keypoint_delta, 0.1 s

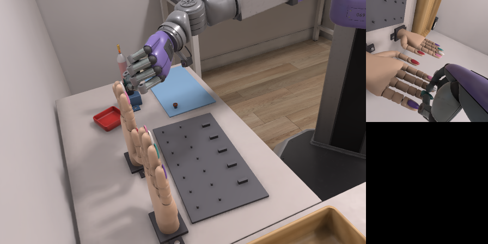R -154 320 544, -91 28 -30, 30 -6 -95, 0, tips 18 37 104, 20 57 103, 7 33 77, -8 30 70, -17 31 62. Base. Camera 1312, -7 61 79, 99 11 0

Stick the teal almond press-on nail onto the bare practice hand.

R498501498499497501500498501t500501499i500497499m500500500r500500499l501500500 B500500500
